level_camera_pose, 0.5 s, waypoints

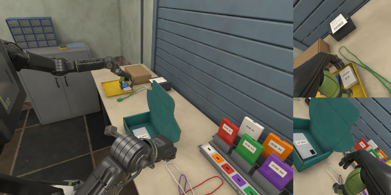R 48 451 321, 11 99 12, 66 -16 74, 47, tips 15 16 124, 24 78 126, 6 77 125, -10 40 66, -21 39 59. L -135 549 986, -1 100 1, -87 0 -49, 62, tips 15 -9 125, 24 -85 126, 6 -85 125, -10 -40 66, -21 -39 60. Base. Camera 592, 1 55 84, 100 -2 0
R512613330511599512566484574047t500500500i500500500m500500500r500500500l500500500 L466637496499600501413500451062t500500500i500500500m500500500r500500500l500500500 B500500500

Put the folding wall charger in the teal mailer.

R512613330511599513566484574047r500500501l501500500 L464641496500600501413500451062m500500501
